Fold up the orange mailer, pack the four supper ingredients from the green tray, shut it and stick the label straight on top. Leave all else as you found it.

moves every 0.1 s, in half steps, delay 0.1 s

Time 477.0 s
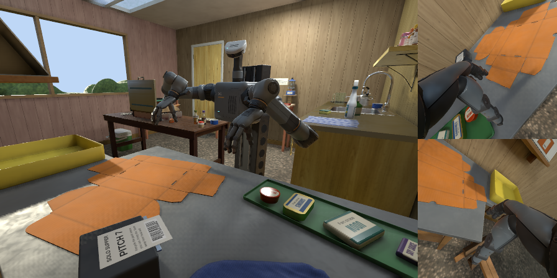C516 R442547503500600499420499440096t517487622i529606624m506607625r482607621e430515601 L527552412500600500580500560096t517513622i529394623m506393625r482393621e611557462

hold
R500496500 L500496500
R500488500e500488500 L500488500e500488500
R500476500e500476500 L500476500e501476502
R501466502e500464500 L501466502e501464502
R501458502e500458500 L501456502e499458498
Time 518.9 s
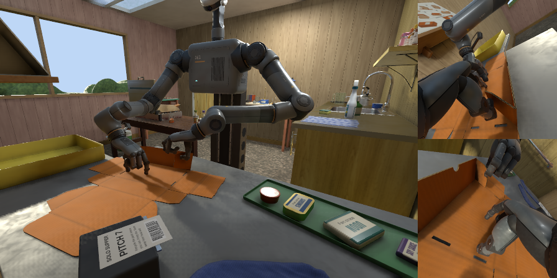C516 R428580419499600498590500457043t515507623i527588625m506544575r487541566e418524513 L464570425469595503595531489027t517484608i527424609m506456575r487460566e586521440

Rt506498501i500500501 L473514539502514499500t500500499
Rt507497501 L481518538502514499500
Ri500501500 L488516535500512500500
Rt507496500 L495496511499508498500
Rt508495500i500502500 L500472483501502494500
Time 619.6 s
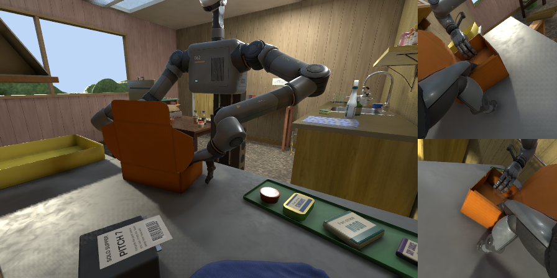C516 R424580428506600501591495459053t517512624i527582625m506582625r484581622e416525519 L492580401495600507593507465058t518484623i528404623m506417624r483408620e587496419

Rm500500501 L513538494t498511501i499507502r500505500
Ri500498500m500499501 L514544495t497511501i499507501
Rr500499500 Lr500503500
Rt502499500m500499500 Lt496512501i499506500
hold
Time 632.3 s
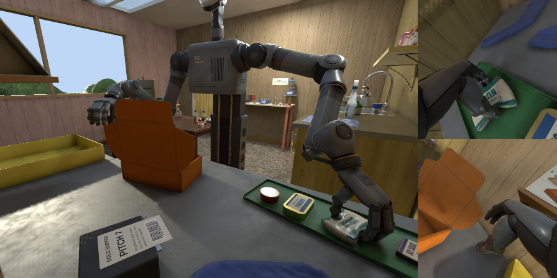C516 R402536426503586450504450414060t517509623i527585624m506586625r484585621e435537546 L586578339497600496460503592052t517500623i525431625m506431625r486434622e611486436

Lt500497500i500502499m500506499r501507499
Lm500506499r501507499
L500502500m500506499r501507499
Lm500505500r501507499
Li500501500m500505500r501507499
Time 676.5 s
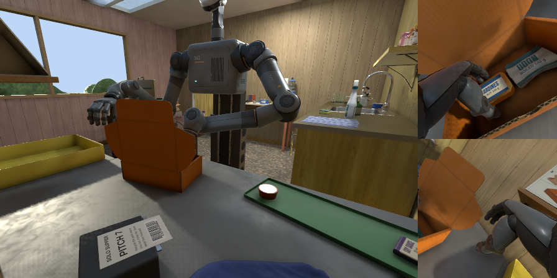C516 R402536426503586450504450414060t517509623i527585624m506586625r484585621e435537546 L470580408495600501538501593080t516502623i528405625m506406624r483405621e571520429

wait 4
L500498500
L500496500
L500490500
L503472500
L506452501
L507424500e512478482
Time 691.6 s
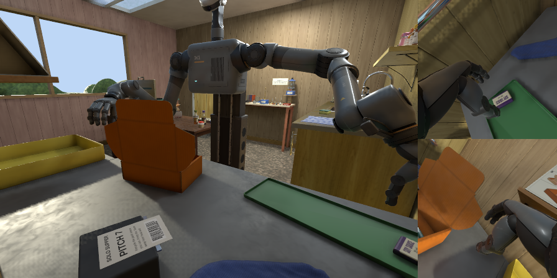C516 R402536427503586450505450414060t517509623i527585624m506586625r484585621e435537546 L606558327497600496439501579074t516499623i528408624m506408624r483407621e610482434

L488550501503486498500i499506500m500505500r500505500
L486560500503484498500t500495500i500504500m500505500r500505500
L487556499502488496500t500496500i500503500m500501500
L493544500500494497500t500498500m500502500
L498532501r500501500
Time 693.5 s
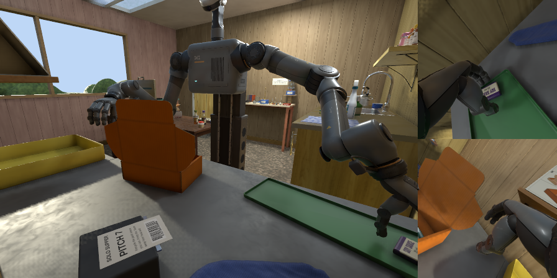C516 R402536426503586450504450414060t517509623i527585624m506586625r484585621e435537546 L603575327499600498431501572060t517491623i527415624m506415624r484414621e602495431

L496506505
L495506506
L493508507
L493508507
L493508507
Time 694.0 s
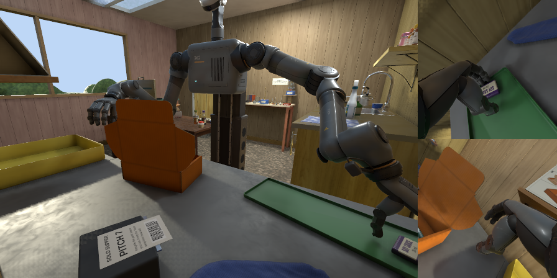C516 R402536426503586450504450414060t517509623i527585624m506586625r484585621e435537546 L602577328499600498431501572060t517491623i527415624m506415624r484414621e602496431

L494508509
L494508509e504494499
L496508505
hold
Lr500501501
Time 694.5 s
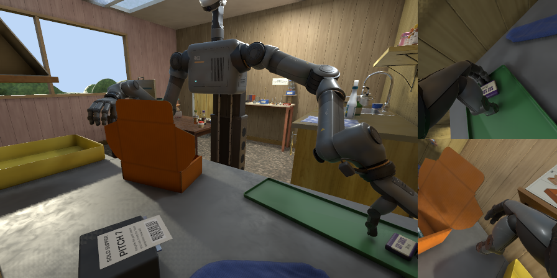C516 R402536427503586450504450414060t517509623i527585624m506586625r484585621e435537546 L601577330500600498431502572060t517491623i527415624m506415624r484414621e603495431

hold
L498506501501502502500t500497500i500503500m500503500
L504504499500512503500t500495500i499506500m500505500
L509504499499522506500t500495500m500500501
L509500496498518504500t500495500i500505500m500498500r500500499
L507498495t500496500i500505500r500499499
L504498495t500496500i500505500
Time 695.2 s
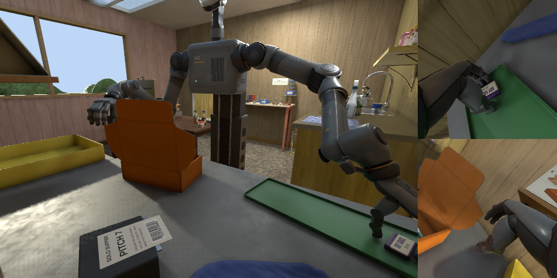C516 R402536426503586450505450414060t517509623i527585624m506586625r484585621e435537546 L602578329498600498440501580051t517486623i526421624m506416625r484415621e605494433

L502500496t500496500i500505500r500499500
Li500504500
Lt500497500i500504500
Lt500497500i500504500
Lt500499500i500501500m500501500r500501500
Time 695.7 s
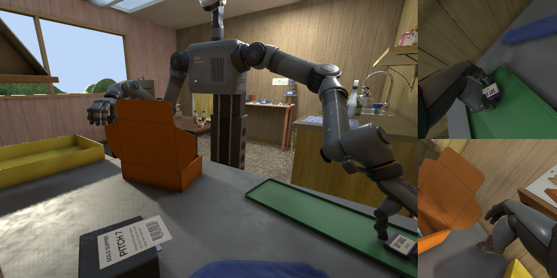C516 R402536426503586450504450414060t517509623i527585624m506586625r484585621e435537546 L602577328498600497440501580043t517482624i526428625m506416624r484415621e604494433

Lt501496499i500502499m500502500
Lt501491499i500504499m500503500r500502500
Li500505499
Lt501491499i500506499m500503500r500502500
Li499507499
Li499508499m500502500r500502500
Lt501492499
L500502500t501491499m500501500
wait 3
L500482500
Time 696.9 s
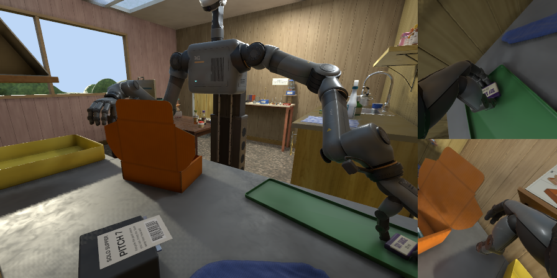C516 R402536426503586450504450414060t517509623i527585624m506586625r484585621e435537546 L603577328498600497440501580038t516479624i526428625m506421624r484418621e604494433

L500460500
L500428497
L497408502500502500500
L480402514500506500500i499509498m500501499r500501500
L459414529501508502500e525414512
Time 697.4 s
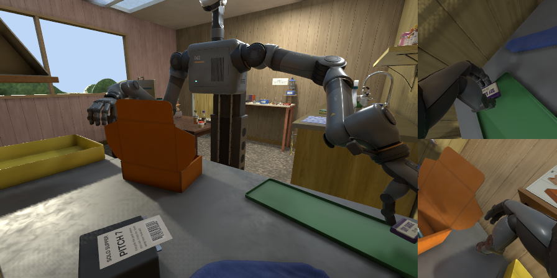C516 R402536426503586450505450414060t517509623i527585624m506586625r484585621e435537546 L602564328498600497440501580038t516479624i526428625m506421624r484418621e609485434

L433444544501512502500e518420512
L417474556502516499500e512440511
L410492563503518500500e508458511
L407496563501518502500e507468510
L407500563500518503500
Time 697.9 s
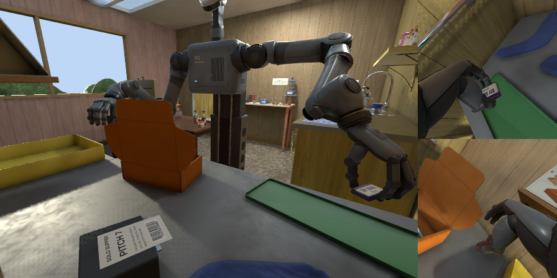C516 R402536426503586450504450414060t517509623i527585624m506586625r484585621e435537546 L582551342498600498452501588037t516479624i526428625m506422623r484419621e614466438

L407498563501518502500
L409498562501518502500
L408498560501518502500
L408498560501518502500
L406496561498518501500t503491498r500501500
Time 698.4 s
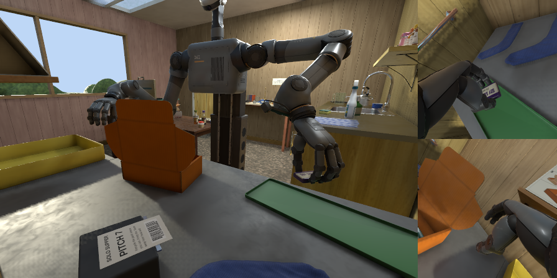C516 R402536426503586450504450414060t517509623i527585624m506586625r484585621e435536546 L557551359497600498467500594037t516479624i526428625m506422623r484419621e614468438

L407498563498518501500
L409498562501516502500
L409498562501518502500e481552484
L408498560501518502500
L409498559501518502500
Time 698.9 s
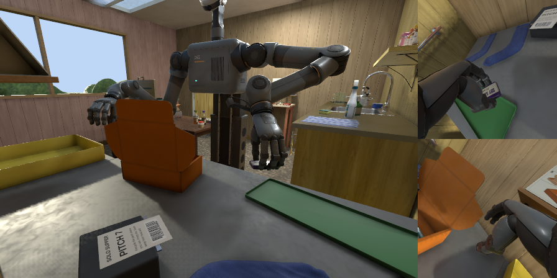C516 R402536426503586450504450414060t517509623i527585624m506586625r484585621e435537546 L534551374496600498481501598037t517479623i526428625m506422623r484420621e612479436

L409496559501518502500
L407496559500518500500
L407498556498518501500
L403498554500518503500e438560475
L404498551501518502500e430554474
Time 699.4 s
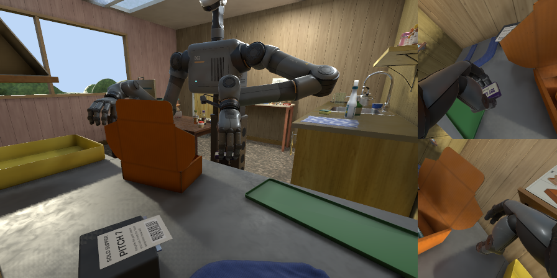C516 R402536426503586450504450414060t517509623i527585624m506586625r484585621e435537546 L509551390496600499498501600037t517479623i526428625m506422623r484420621e601498431

L404498551501518502500e421552475
L404500551501518502500e416546478
L403500549501518502500e413540481
L401498550501518502500e410534483
L403498549501518502500e409528489
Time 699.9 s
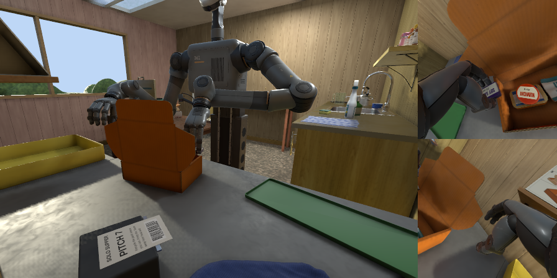C516 R402536426503586450504450414060t517509623i527585624m506586625r484585621e435537546 L482551404495600500515501599037t517479623i526428625m506422623r484420621e579511424

L403498549501518502500e408524494
L403500549501518502500e409518496
L404502551500518503500e410512500
L409514545498516501500e417508504
L419532535500514500500e431506510
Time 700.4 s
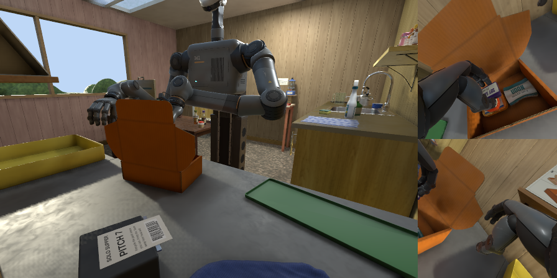C516 R402536426503586450504450414060t517509623i527585624m506586625r484585621e435537546 L455551417495600501531500595037t517479623i526428625m506422623r484420621e554517422

L446558516501510502500e460510513
L473576500e486514515
L490584493t501491499m500500501r500501500e500516514
L497576492
L500558493
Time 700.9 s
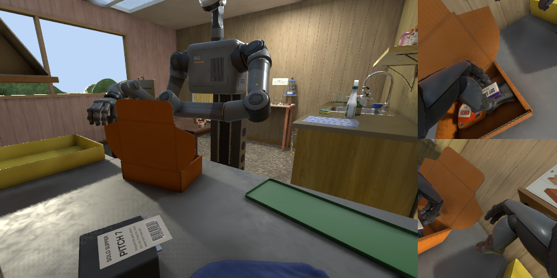C516 R402536426503586450504450414060t517509623i527585624m506586625r484585621e435537546 L442567421495600501538500593037t517479623i526428625m506422624r484420621e544520426

L500542497
L500520500
hold
hold
hold
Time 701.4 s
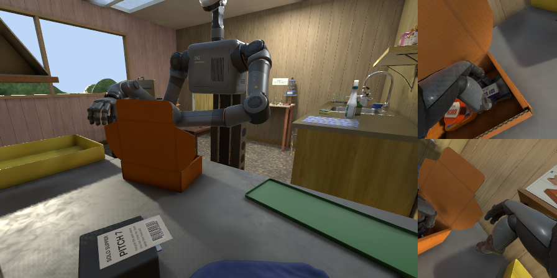C516 R402536427503586450505450414060t517509623i527585624m506586625r484585621e435537546 L442576420495600501538501593037t516479624i526429625m506422624r485421621e544522428

hold
L500500500
hold
hold
L500502497
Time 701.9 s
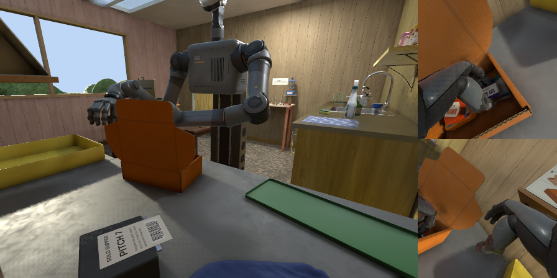C516 R402536427503586450505450414060t517509623i527585624m506586625r484585621e435537546 L442576420495600501538501593037t516479624i526429624m506422624r485421621e544522428

Rt500498500i500501500m500501499r500501500 Lt501492499i499507499r500501500
Rt500494500i501506500m500505499r499506500 Lt501497500i500503500
Rm500505500 L502504496t500501500i500499500r500499500
Lm500499500r500498500
L502504496t500501500i500498500m500497500r500497500
Lt501501500i500497500m500496500r500497500
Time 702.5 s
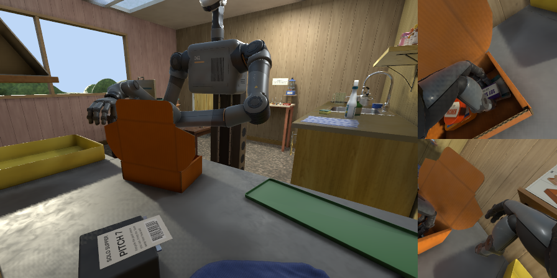C516 R402536427503586450504450414071t517503623i528591624m506591625r483591621e435537546 L442576420495600501538501593041t516482624i526428625m506422624r484420621e544522428

Lt501504500i501494500m500495500r500495500
Lt501510500i501489500m500490500r499491500
Lr499494500
Lt500506500m500494500r500498500
Lm500499500r500502500
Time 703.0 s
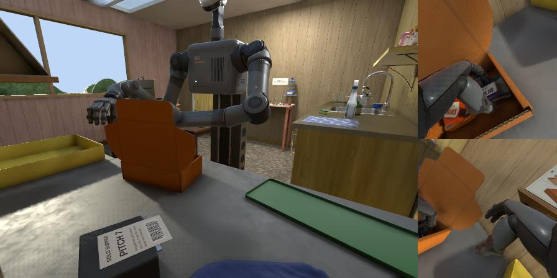C516 R402536426503586450504450414071t517503623i528591624m506591625r483591621e435537546 L442576420495600501538501593060t517491624i527417625m506412624r484411621e544522428

Li500499500r500503500
Lm500501501
hold
Lm500501500r500501500
Lm500501500
L500498500
hold
L500494500m500501500
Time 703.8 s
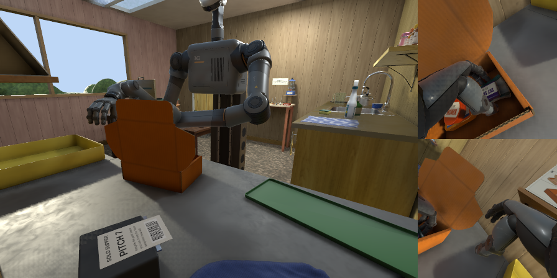C516 R402536426503586450504450414071t517503623i528591624m506591625r483591621e435537546 L442576420495600501538501593061t517492624i527416625m506414625r484415621e544522428

L503478500
L507456503
L512428504
L517406503498502501500e513480476
L533406494489508505500e534474471
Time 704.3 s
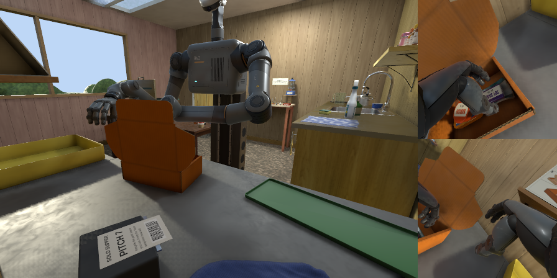C516 R402536426503586450504450414071t517503623i528591624m506591625r483591621e435537546 L444564420494600501538501593060t517492624i527416625m506415625r484415621e546519425

L547422484481514511500e562474473
L556444475474516516500e584472480
L559462473473518517500e596468486
L559472473471520518500e600464493
L558474471471520518500e603460501
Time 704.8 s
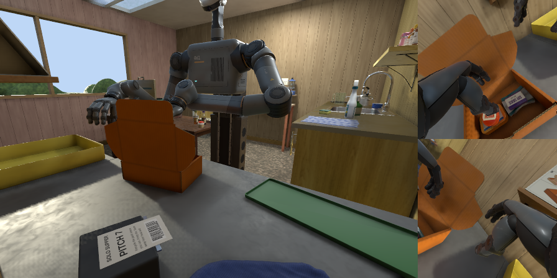C516 R402536426503586450505450414071t517503623i528591624m506591625r483591621e435537546 L455548415483597485548521585060t517492624i527416625m506415625r484415621e562513420

L558474471472520520500e601452507
L558474471472518520500
R503496493496500501500 L558474471471518518500
R507490485493500500500 L555472471471520518500
R511488480490500500500 L546464475474520518500
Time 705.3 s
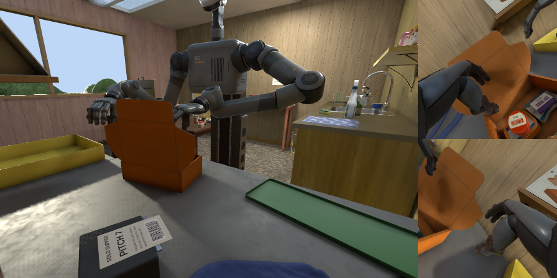C516 R402536426503586449505449414071t517503623i528591624m506591625r483591621e435537546 L470540407463586465556550566060t517492624i527415625m506415625r484415621e589500423

R509488479489502498500 L534454479474518518500e553438516
R505492487492502499500 L508434487478516518500e528450505
L480416497483512517500e504468492
L459406497487508516500
L450410491489508515500
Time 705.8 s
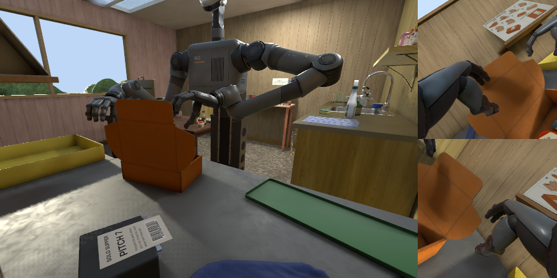C516 R404533422503582443504443418071t517503623i528591624m506591625r483591621e437538544 L475524402444570455555571544060t517492624i527415625m506415625r484415621e601486425

L450442460488506514500
L455482426489502512500e465526481
L466512428494500509500e468528486
L480528455497500507500e478524493
R500500500 L492524481e488520501
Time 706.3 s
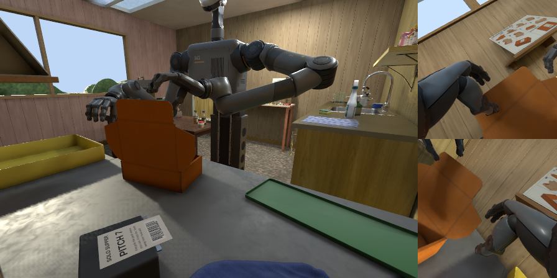C516 R404533422503582443504443418071t517503623i528591624m506591625r483591621e437538544 L462512390435559452548581535060t517492624i527415625m506415625r484415621e593490420

hold
hold
hold
hold
L500504500
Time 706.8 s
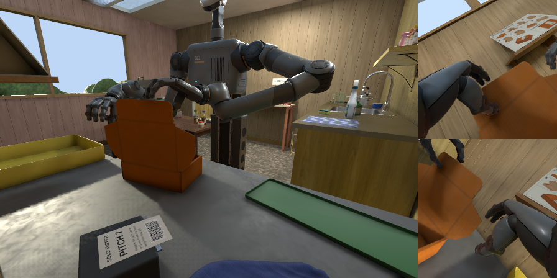C516 R404533422503582443504443418071t517503623i528591624m506591625r483591621e437538544 L461515388434557452546582534060t517492624i527415625m506415625r484415621e592493420

L501508502
L503510500
L503510500
L500512500
L500512500
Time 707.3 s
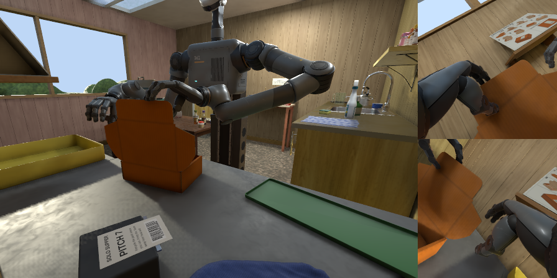C516 R404533422503582443504443418071t517503623i528591624m506591625r483591621e437538544 L462517388434557452546582534060t517492624i527415625m506415625r484415621e592493421

L500512500
L500512500
L500512500
L500510500
L500510500
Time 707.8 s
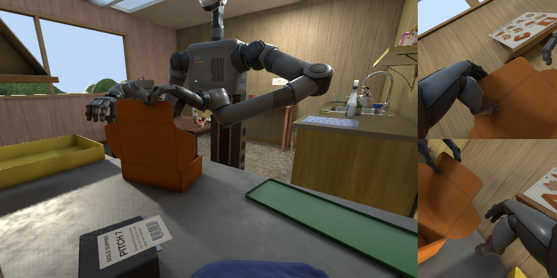C516 R404533422503582443504443418071t517503623i528591624m506591625r483591621e437538544 L462520388434558452546582534060t517492624i527415625m506415625r484415621e591496422

L500512500
L500512500
L500514500
L500498500
Li500505501
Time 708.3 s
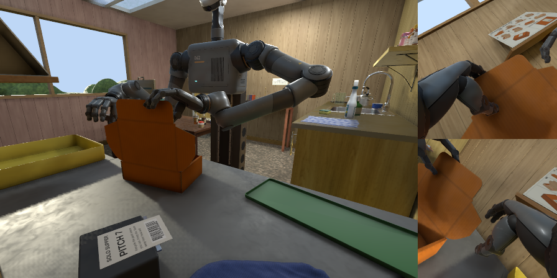C516 R404533422503582443504443418071t517503623i528591624m506591625r483591621e437538544 L462522388434557452546582534062t517492624i527412624m506415625r484415621e591497422

Li499505501
Li500504500
hold
hold
L497504500493498510500
L495506496483498522500
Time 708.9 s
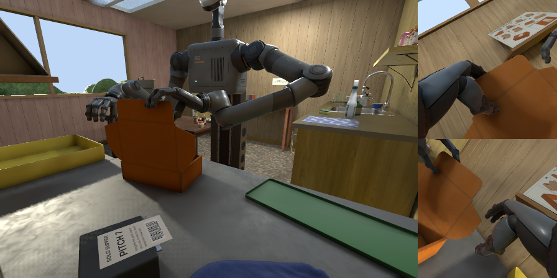C516 R404533422503582443504443418071t517503623i528591624m506591625r483591621e437538544 L462522388434558452546582534060t517492624i527416625m506415625r484415621e591496422

L494508495480498527500
L493510493478500528500t500499500
L491512494479500529500
L491512494479500529500t500496500m500501500r500505500
L493514497487500519500t500491500i500506500m500503500r501506500
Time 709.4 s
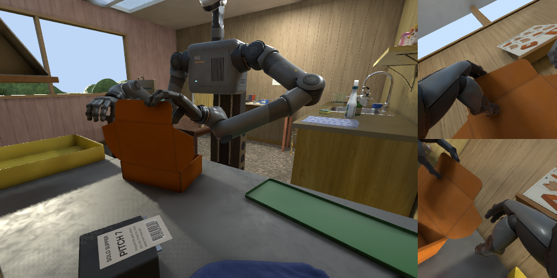C516 R404533422503582443504443418071t517503623i528591624m506591625r483591621e437538544 L460522387424533443526595520063t517494624i527414625m506415625r484415621e586505424

L497516502t501486500i499509500m500504500
L501518504499502498500t500489500i499508500m500503499
L503524505501502494500t500495500i499507501m500500499
L505530507506500488500t499502500i500506500
L505534507508500484500t499506500i499507500m500498500
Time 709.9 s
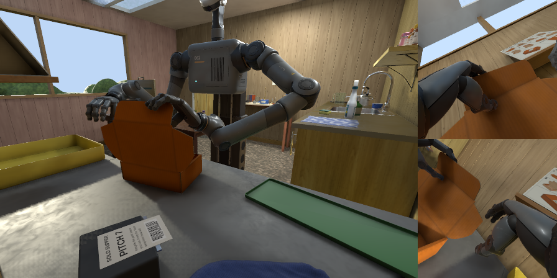C516 R404533422503582443504442418071t517503623i528591624m506591625r483591621e437538544 L460524388422525442520597515052t518483624i527411624m506419624r484421621e584507424

L504528502t499508500i499506501m500497501r499494500
L499514498502500496500i499505501
L498508497t500503500i499506501
L499506498i499508501
L500508500500500497500
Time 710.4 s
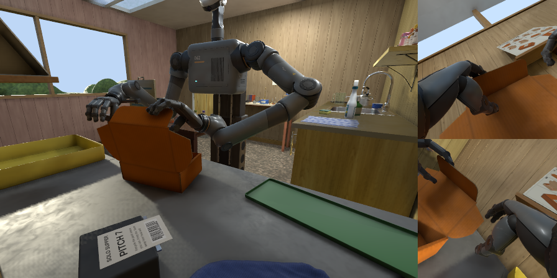C516 R404533422503582443504443418071t517503623i528591624m506591625r483591621e437538544 L461528389424532444526595519062t516491624i527411625m506415625r484415621e586507425

L502516503506500491500i499508500
L506524508511500485500i499508500
L506524513512500482500
L509522516512500479500i499508500
L509524516514502478500e517486503
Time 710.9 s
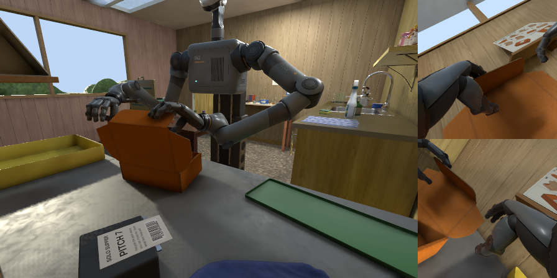C516 R404533422503582443504443418071t517503623i528591624m506591625r483591621e437538544 L462532391427542446533591525061t517491624i527413625m506415625r484415621e588506426

L508526514513502481500i499509500e514488502
L507528510512500482500i499509500e510494503
L506532508513500481500
L503530505513500484500m500503500r500501500
L501532502511500485500r500504500
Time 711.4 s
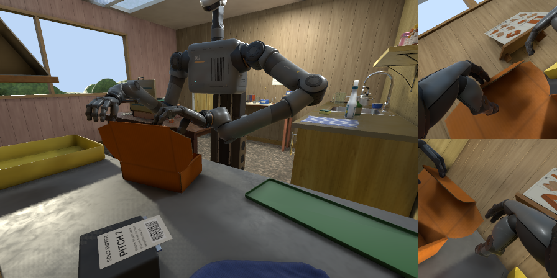C516 R404533422503582443504443418071t517503623i528591624m506591625r483591621e437538544 L464537395435558451547581534061t517491624i527418625m506410625r484411621e592504427

L499528498511502488500i500502500m500509499r501508501
L498518497509502491500i500497500m500510499r501510501
L503490505500500500500i501494500m500508499r501509500
L508464514494498509500i501494500r501509500
L509434516488498518500
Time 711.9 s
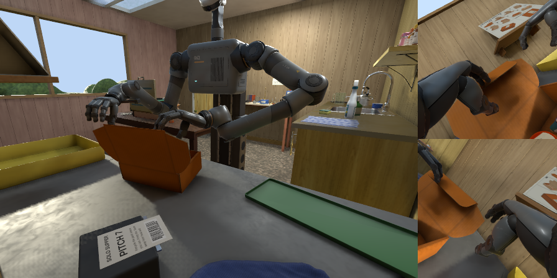C516 R404533422503582443504443418071t517503623i528591624m506591625r483591621e437538544 L465539397438564454552577537057t517491624i527418625m506418624r484416621e593503427

L514416512486500522500m500501500r500499500e519476499
L534424500489500515500m500499501r500496500e535450497
L558448486495500506500m500496501
L582474471r500497500
L594494463503500498500m500497500
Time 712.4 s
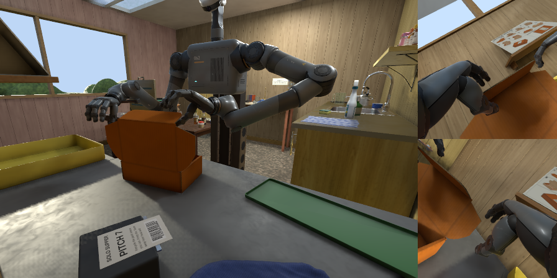C516 R404533422503582443504443418071t517503623i528591624m506591625r483591621e437538544 L472522397431552449542586530058t517491624i527415625m506418625r484416621e600493428

L586510462509498491500
L571522462513492484500
L550532467518488477500
L534536471522486475500
L527534476520486476500
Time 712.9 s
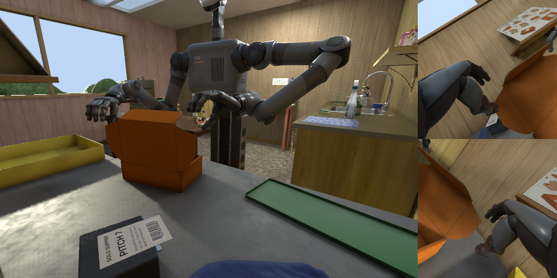C516 R404533422503582443504443418071t517503623i528591624m506591625r483591621e437538544 L494525388440563451548578541060t517491624i527415625m506415625r484415621e610471432

L522530479517488478500
L514518488510492486500
hold
hold
hold
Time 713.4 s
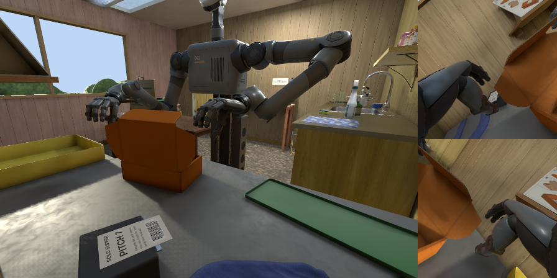C516 R404533422503582443504443418071t517503623i528591624m506591625r483591621e437538544 L499531383455577455555564554060t517491624i527415625m506415625r484415621e610468433

hold
hold
Le505512507
Le513530518
L502500499e519550531
L503498498e522564541
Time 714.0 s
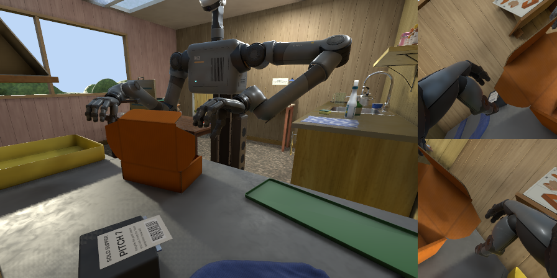C516 R404533422503582443504443418071t517503623i528591624m506591625r483591621e437538544 L499531383455577455555564554060t517491624i527415625m506415625r484415621e611471434

L503498498498498501500e518574546
L502496496e515580553
Le508582556
L502498499e500580556
L502498499e495576555
